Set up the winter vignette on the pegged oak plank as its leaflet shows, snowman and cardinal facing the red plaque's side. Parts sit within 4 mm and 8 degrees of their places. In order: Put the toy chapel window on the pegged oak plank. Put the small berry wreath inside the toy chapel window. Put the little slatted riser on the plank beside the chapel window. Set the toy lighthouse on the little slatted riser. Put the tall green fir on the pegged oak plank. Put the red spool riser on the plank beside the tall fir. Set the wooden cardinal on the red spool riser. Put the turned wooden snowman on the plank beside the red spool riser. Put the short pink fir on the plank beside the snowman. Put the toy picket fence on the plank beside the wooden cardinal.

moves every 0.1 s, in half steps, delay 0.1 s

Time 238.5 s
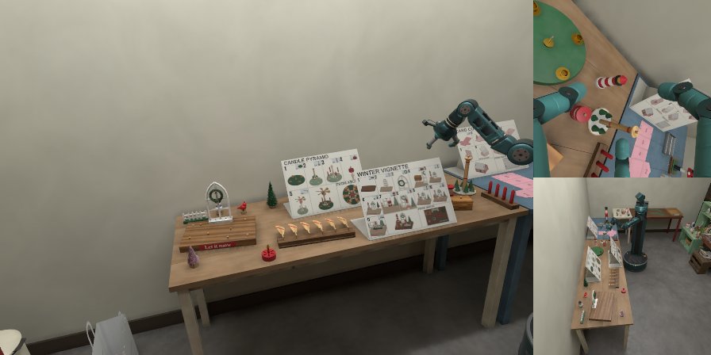C521 R701619623518564574588456517093t500445652i547527652m453527653e742615547

B495500499
hold
hold
hold
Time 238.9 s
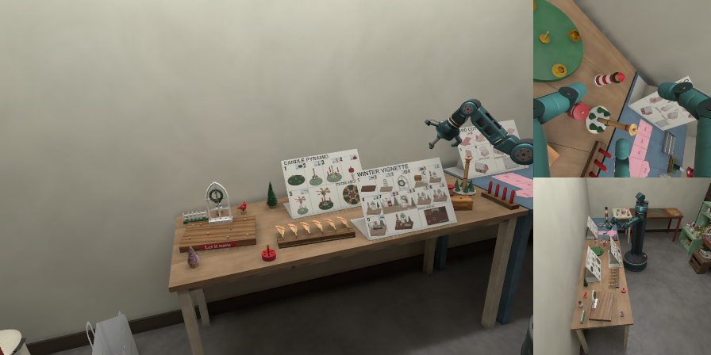C521 R702619623518564574588456517093t500445652i547527652m453527653e744615547

hold
hold
R515506476504500506500
R531514453508500512500
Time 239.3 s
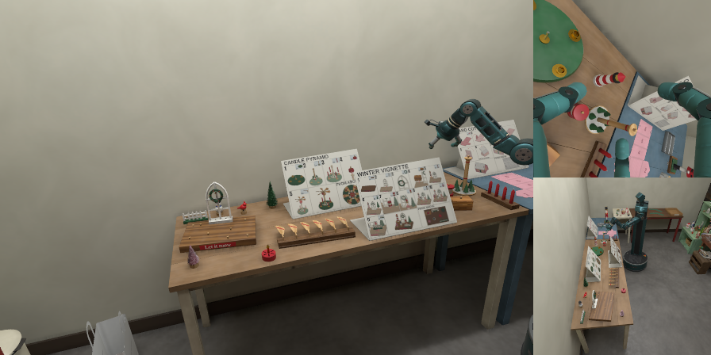C521 R703619622517564575589457516093t500445652i547527652m453527653e744618546

R544524434510500520500
R550526424513502528500
R558534412510502535500
R561540407506504540500
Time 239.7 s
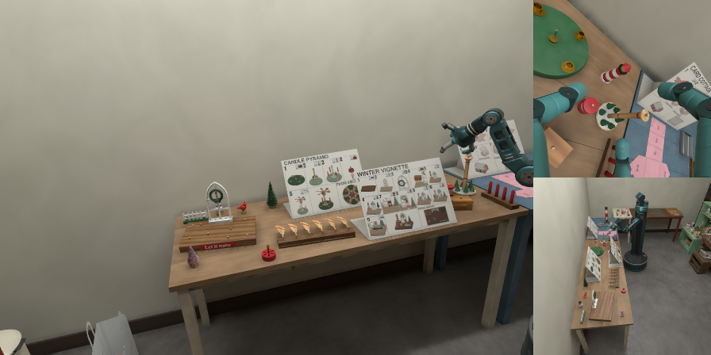C521 R713625606505560580596475513093t500445652i547527652m453527653e751642539

R562548403493508539500
R558556408478514534500
R545572422461520522500
R527588442447524511500
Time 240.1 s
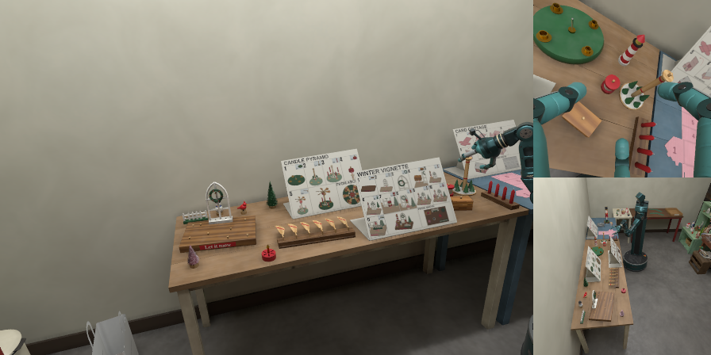C521 R724637587496570571600500506093t500445652i547527652m453527653e761658530

R496594480438528500500
R468596516435528492500
R455596536441524488500
R457594540450520488500
